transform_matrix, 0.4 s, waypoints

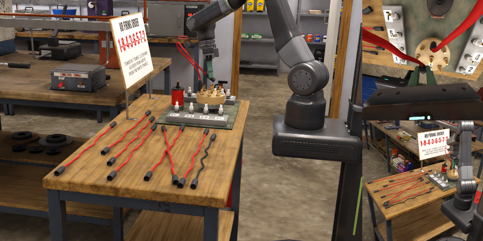R 450 -244 175, -18 17 -97, 14 -97 -19, 16. Base. Camera 190 1677 576, 19 -94 -30, -98 -20 2
matrix: 0.974 0.139 -0.179 0.450 0.169 -0.971 0.167 -0.244 -0.151 -0.193 -0.970 0.175; gripper: 0.016
base: 0.000 0.000 0.000

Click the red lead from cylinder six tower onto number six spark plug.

matrix: 0.770 0.626 -0.127 0.474 0.619 -0.681 0.392 -0.322 0.158 -0.380 -0.911 0.173; gripper: 0.000
